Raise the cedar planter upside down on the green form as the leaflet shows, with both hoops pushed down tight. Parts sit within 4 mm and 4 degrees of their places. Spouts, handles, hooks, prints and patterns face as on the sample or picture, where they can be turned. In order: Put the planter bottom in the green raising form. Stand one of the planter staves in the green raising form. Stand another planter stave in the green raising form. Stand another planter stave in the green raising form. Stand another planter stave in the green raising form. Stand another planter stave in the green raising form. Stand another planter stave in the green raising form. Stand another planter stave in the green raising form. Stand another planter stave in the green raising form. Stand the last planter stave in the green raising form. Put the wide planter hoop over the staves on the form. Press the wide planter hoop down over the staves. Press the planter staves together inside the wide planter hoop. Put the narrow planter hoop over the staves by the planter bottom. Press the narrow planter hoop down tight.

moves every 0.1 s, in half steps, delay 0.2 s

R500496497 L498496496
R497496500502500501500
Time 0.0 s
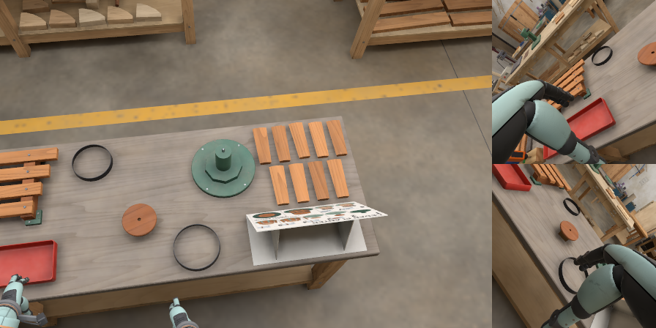C563 R468821290500600500464500593081t513490603i518589604m503590605e495719228 L374789300500600500537500407081t513510603i518411604m503411605e316752243

R494492511506502505500
R487486528512506510500 L500498497
R478480546520510517500e547542505
R469476563523514522500e565564509
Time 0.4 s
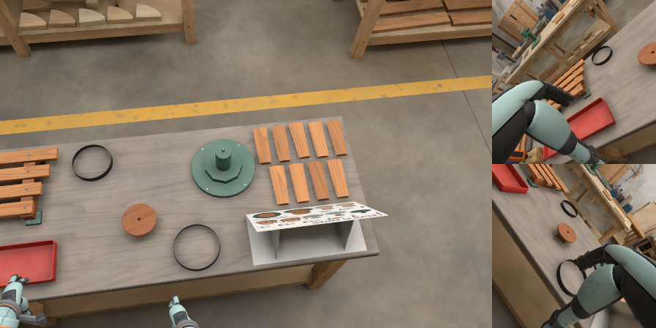C563 R466820294496600504466494594081t513490603i518589604m503590605e498722228 L374789300500600500537500407081t513510603i518411604m503411605e316752243

R460474571521514525500e568582525
R443476572518514525500e561594542
R424480567511510522500e546602564
R400484555500502518500e525604583
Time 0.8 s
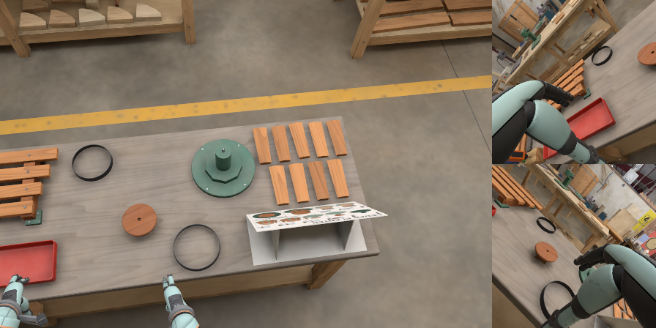C563 R457815310480596521479475594081t513490603i518589604m503590605e512738233 L374789300500600500537500407081t513510603i518411604m503411605e316752243

R377484536491492511500e498592600
R358482513486480501500e471572611
R351476486484468494500e447546609
R354472463483460486500e432526602
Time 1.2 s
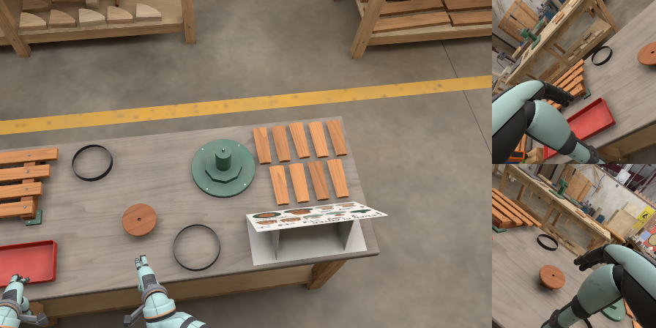C563 R432812319471595514475479594081t513490603i518589604m503590605e512758254 L374789300500600500537500407081t513510603i518411604m503410605e316752243

R373470447486456483500e425508586
R396468441490458481500e430494567
R422472444493464484500e437486549
R449480458495472488500
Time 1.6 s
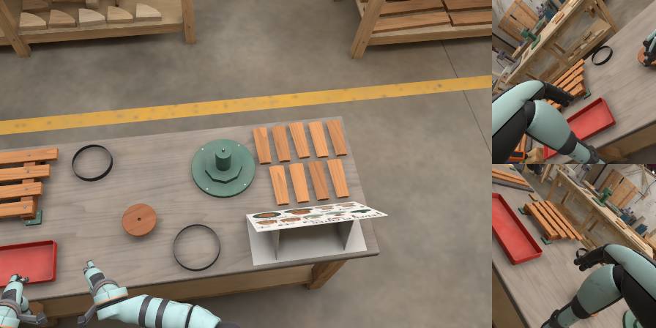C563 R404807309482598495445494583081t513490603i518589604m503590605e497760274 L374790300500600500537500407081t513510603i518411604m503411605e316752243

R473488476498484493500
hold
R498496496
hold
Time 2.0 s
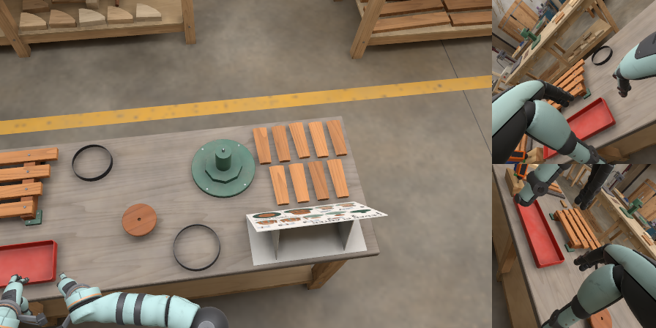C563 R397805304490599491434500575081t513490603i518589604m503590605e490758278 L374789300500600500537500407081t513510603i518411604m503411605e316752243

hold
hold
hold
R499496494
R499494494
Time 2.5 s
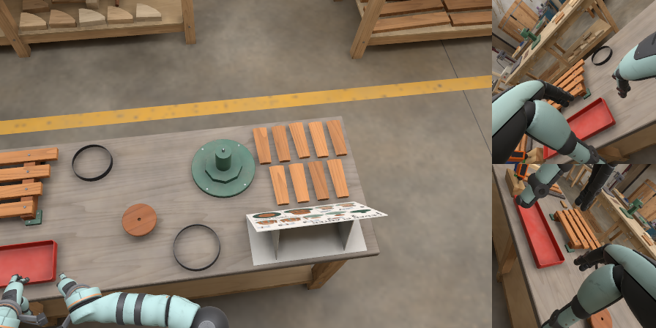C563 R397804304489599491434500575081t513490603i518589604m503590605e490758278 L374789300500600500537500407081t513510603i518411604m503411605e316752243

hold
hold
hold
L495498496
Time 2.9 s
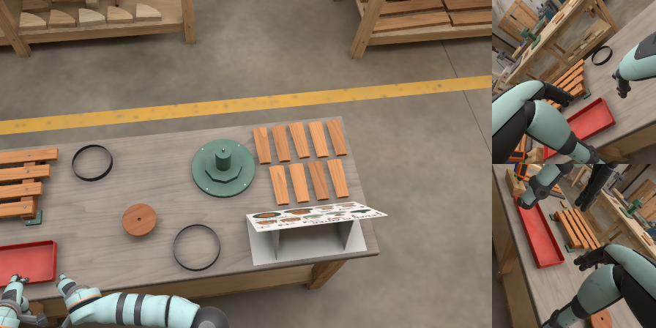C563 R397804303489599491434500575081t513490603i518589604m503590605e490758278 L374789300500600500537500407081t513510603i518411604m503411605e316752243

L480500496500502497500
L455504494497506495500e456508484
L428510490496510492500e430504468
L404516481496514489500e406512451
L388522470497516487500e392518432
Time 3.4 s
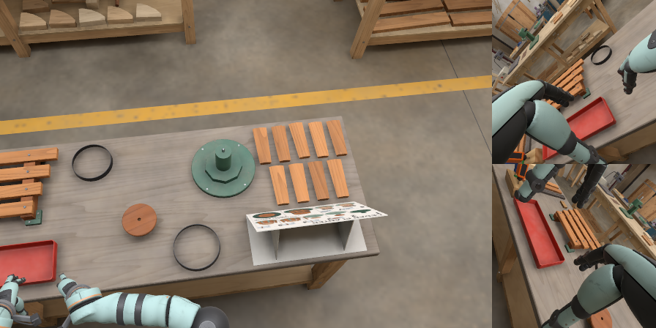C563 R397804303489599491434500575081t513490603i518589604m503590605e490758278 L368791300503600498534497406081t513510603i518411604m503411605e306753240

L381526456499520489500e389516411
L382530442500522490500e396518397
L390530433504520493500e409518387
L406528428505518497500e426516385
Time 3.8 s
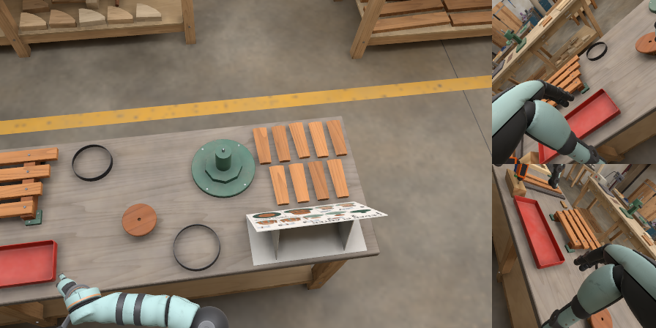C563 R396804303489599491434500575081t513490603i518589604m503590605e491758278 L343797293511599496520494402081t513510603i518411604m503411605e282756221

L425524431505518497500e447506392
L444518439504514498500e466502410
L463512454504510501500e479502434
L480506474502506501500
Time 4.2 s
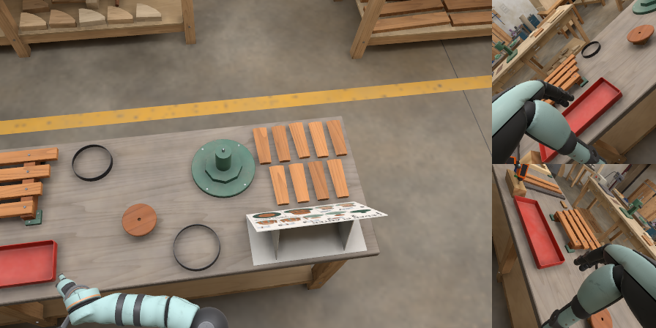C563 R396804303489599491434500575081t513490603i518589604m503590605e491758278 L324803278514599499506499400081t513510603i518411604m503411605e269758197

L495500491
hold
hold
hold
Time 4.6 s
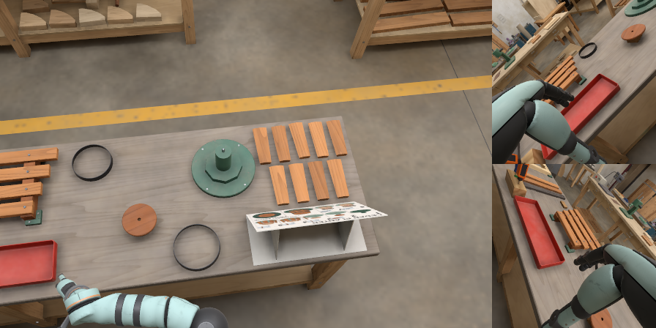C563 R396804303489599491434500575081t513490603i518589604m503590605e490758278 L320805274514599500502500400081t513510603i518411604m503411605e267758192

L501496496
hold
B500499500
B500496499
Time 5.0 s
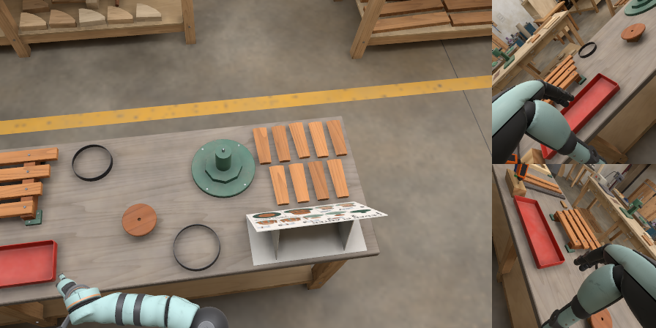C563 R396804303489599491434500575081t513490603i518589604m503590605e490758278 L320805273514599500502500400081t513510603i518411604m503411605e267758192

B500491499
B501487498
B501483498
B501478497
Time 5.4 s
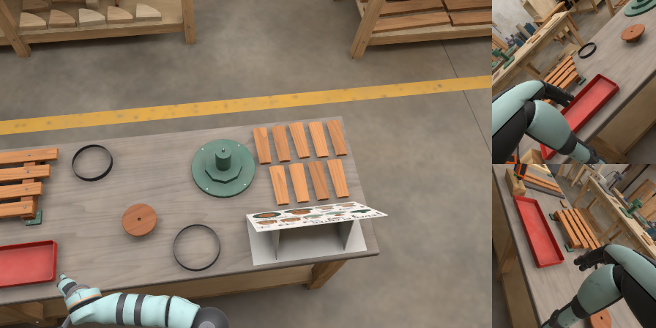C563 R398804304490599491434500575081t513490603i518589604m503590605e494758279 L321805274514599500502500400081t513510603i518411604m503411605e271758194

B501473496
B501469496
B501465496
B501462495
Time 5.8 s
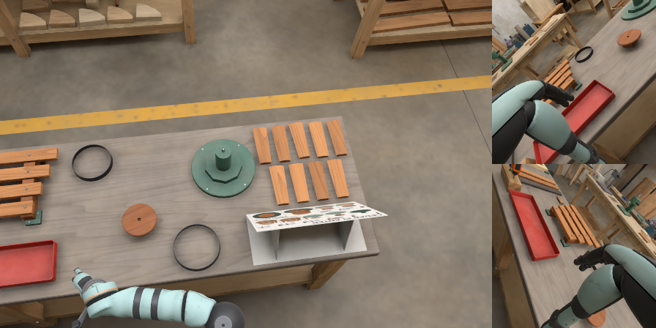C563 R410804308489599491435500576081t513490603i518589604m503590605e506758283 L332805280514599500501500400081t513510603i518411604m503411605e281758200

B501458494
B502454494
B502450493
B502447493
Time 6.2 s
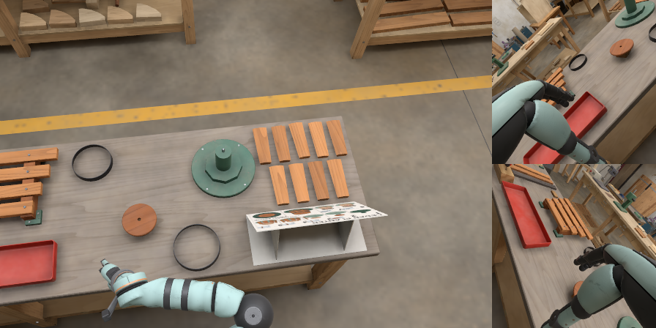C563 R428804315489599491436500577081t513490603i518589604m503590605e524758288 L350805287514599500499500400081t513510603i518411604m503411605e299758209

B502444493
B502442492
B502439491
B502436491
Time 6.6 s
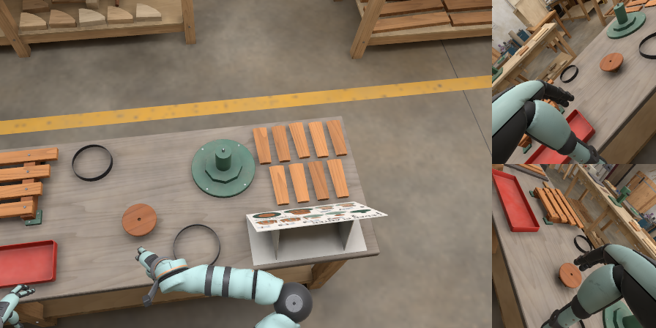C563 R453804324489599491438500578081t513490603i518589604m503590605e549758295 L375805298514599499497500400081t513510603i518411604m503411605e322758221

B502434491
B502433491
B502431491
B502429491
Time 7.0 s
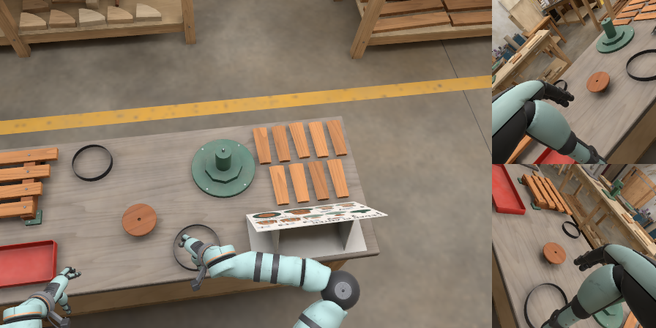C563 R483804334489599492440500580081t513490603i518589604m503590605e579758302 L404805310514599499494500400081t513510603i518411604m503411605e350758234

B502428491
B502427490
B502427490
B502426490
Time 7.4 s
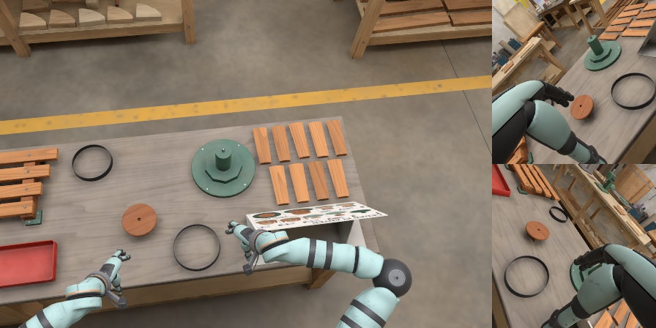C563 R517804343488599492443500582081t513490603i518589604m503590605e612758309 L437805322514599499491500400081t513510603i518411604m503411605e381758248

B502426490
B503427490
B503427490
B502428490
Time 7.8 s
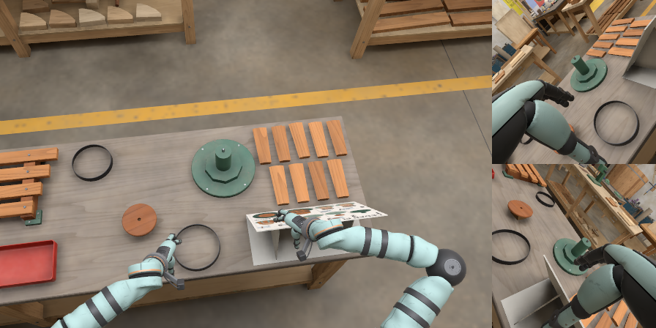C563 R552804352488599492445500584081t513490603i518589604m503590605e646758315 L472804333514599498488500401081t513510603i518411604m503410605e413758261

B502429491
B502430491
B502432491
B502434491
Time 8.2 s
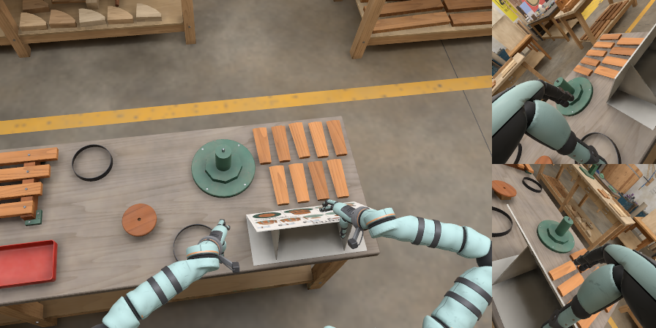C563 R587804360488599493448500585081t513490603i518589604m503590605e679758320 L506805344514599498485500401081t513510603i518411604m503411605e445758273

B502436491
B502438492
B502441492
B502444493
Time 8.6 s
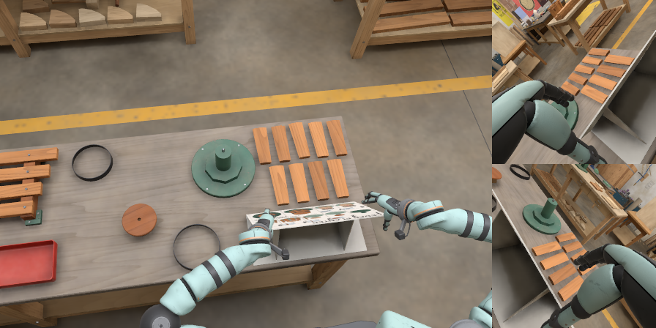C563 R619804366488599493450500587081t513490603i518589604m503590605e709758324 L538804352513599497483500402081t513510603i518411604m503410605e473758283

B502447493
B502450493
B501454494
B501457494
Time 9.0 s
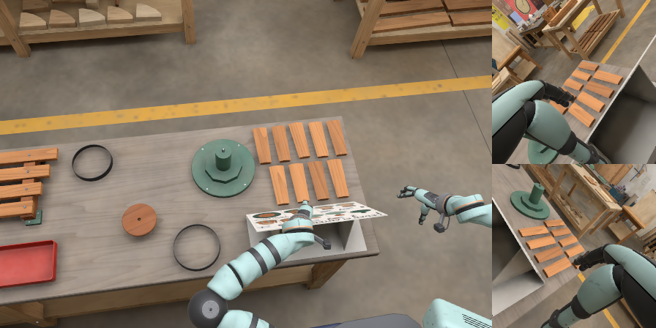C563 R646804371487599493452500588081t513490603i518589604m503590605e734758326 L564804358513599497480500402081t513510603i518411604m503411605e498758291

B501461495
B501465495
B501469496
B501473497
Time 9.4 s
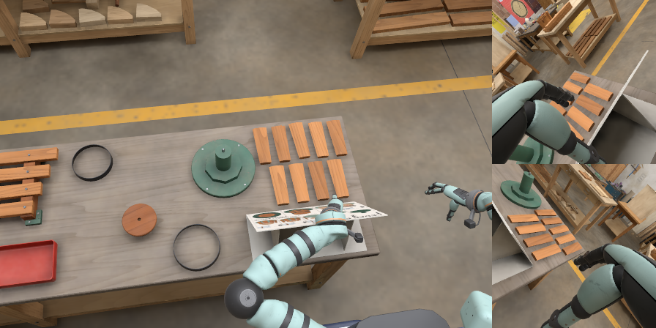C563 R666804374487599494453500589081t513490603i518589604m503590605e753758327 L584804363513599497479500402081t513510603i518411604m503411605e516758296

B501478497
B501482497
B501486498
B500491499
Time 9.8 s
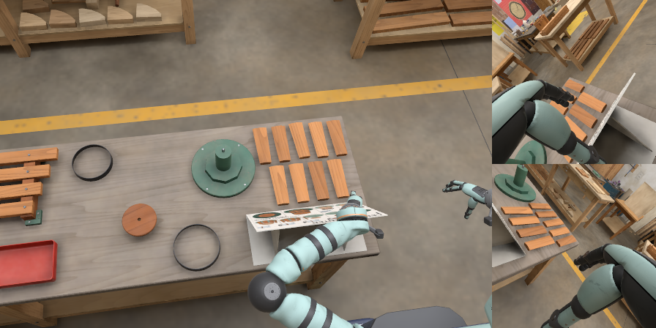C563 R678804375487599494455500589081t513490603i518589604m503590605e764758328 L597804365513599497478500403081t513510603i518411604m503410605e526758299

B500495499
B500497501
B500496506
B500492513
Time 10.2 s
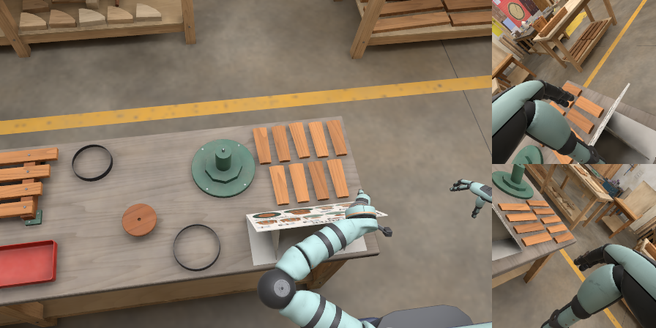C563 R682804376487599494455500589081t513490603i518589604m503590605e767758328 L600804366513599497477500403081t513510603i518411604m503410605e529758300

B500487520
B501483526
B501479532
B501474538
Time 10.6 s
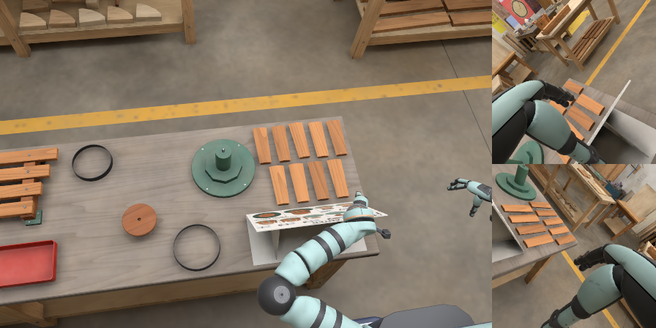C563 R680804377488599493451500587081t513490603i518589604m503590605e768758336 L598805364514599497482500402081t513510603i518411604m503411605e532758293

B501470544
B501467550
B502464555
B502460560
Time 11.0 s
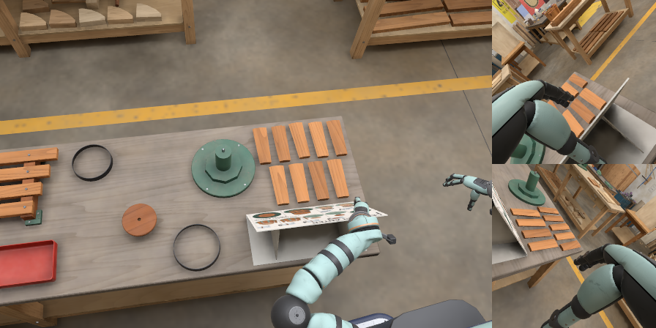C563 R677804382489599492440500580081t513490603i518589604m503590605e770758352 L599805359514599499494500400081t513510603i518411604m503410605e542758279

B502457564
B503454568
B504452572
B504450575
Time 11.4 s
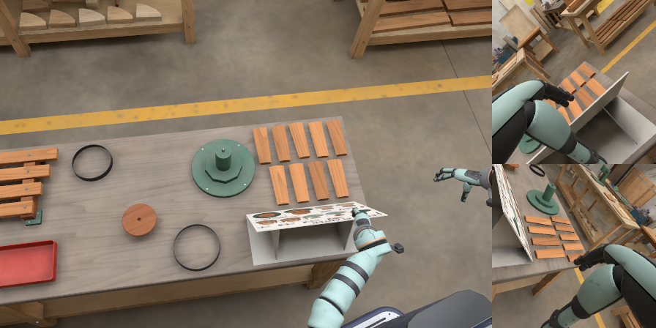C563 R672804388491599490426500567081t513490603i518589604m503590605e768758378 L599805350514599502513500401081t513510603i518411604m503411605e559758261

B503449577
B503447580
B504446581
B504445582
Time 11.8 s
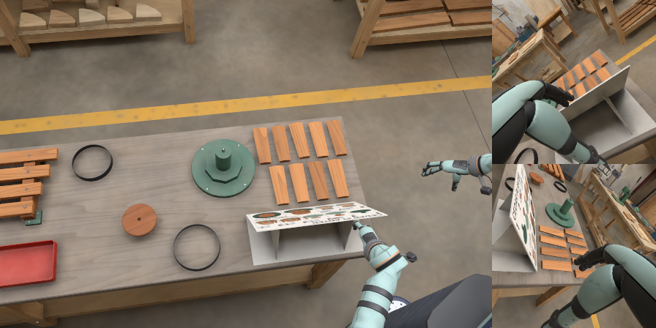C563 R664804395493599488412500548081t513490603i518589604m503590605e759758407 L602805340513599505536500407081t513510603i518411604m503411605e584758244

B504445583
B504445582
B505445581
B505446581
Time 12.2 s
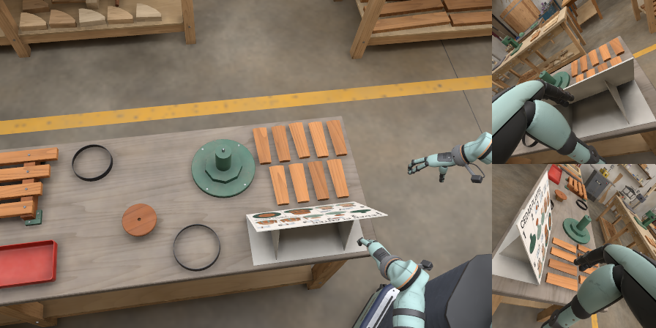C563 R654804399496599486403500524081t513490603i518589604m503590605e742758435 L607804331511599508559500419081t513510603i518411604m503411605e615758233

B504448579
B503449577
B503451574
B503453571
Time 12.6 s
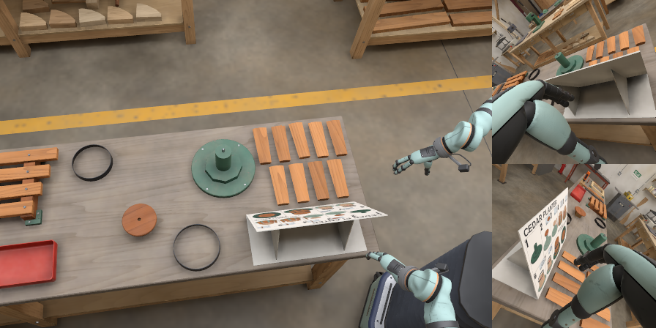C563 R643804401500599486400500500081t513490603i518589604m503590605e720758457 L615805323509599510577500436081t513510603i518411604m503411605e646758230

B503455567
B503457563
B502461558
B502464554
